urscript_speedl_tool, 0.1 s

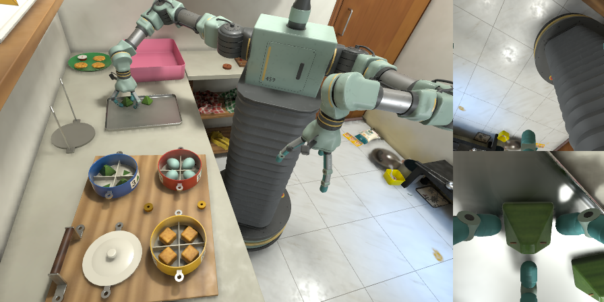R -395 723 1030, 0 100 0, 89 0 46, 56, tips 0 -36 137, 31 18 137, -31 18 137. L 285 495 485, 0 100 0, -97 0 23, 142, tips 0 82 147, 71 -41 147, -71 -41 147. Base. Camera 732, 7 69 72, 99 -10 0

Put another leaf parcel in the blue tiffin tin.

speedl(in_tool([0.000, 0.000, 0.000, 0.00, 0.00, 0.00]), a=5) # right
rq_move(157) # right
set_thumb([0.000, 0.010, -0.010]) # right
set_index([-0.021, -0.010, -0.020]) # right
set_middle([0.021, -0.015, -0.022]) # right
speedl(in_tool([0.000, 0.000, 0.000, 0.00, 0.00, 0.00]), a=5) # left
rq_move(0) # left
set_thumb([0.000, 0.000, 0.000]) # left
set_index([0.000, 0.000, 0.000]) # left
set_middle([0.000, 0.000, 0.000]) # left
set_base([0.000, 0.000, 0.00])
